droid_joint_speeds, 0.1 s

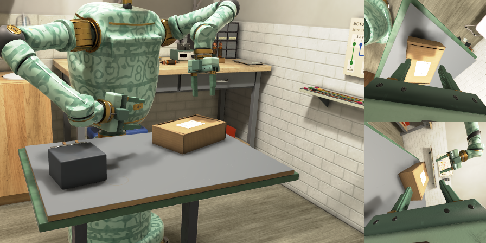R joints 111 79 -136 101 -159 -71 165, 416 -277 141, 10 97 -20, 1 20 98, 70. L joints 125 18 -114 110 115 -68 12, 463 13 174, 20 -17 -97, 97 -8 21, 70. Torso joints 276. Base. Camera 1217 -1135 453, -57 78 -27, 80 60 4

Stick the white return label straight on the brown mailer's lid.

[0.00, 0.00, 0.00, -0.01, 0.01, -0.01, 0.00, 0.37, 0.09, 0.35, -0.02, 0.23, 0.04, -0.07, -0.11, 0.36, 0.000, 0.000, 0.000, 0.00]
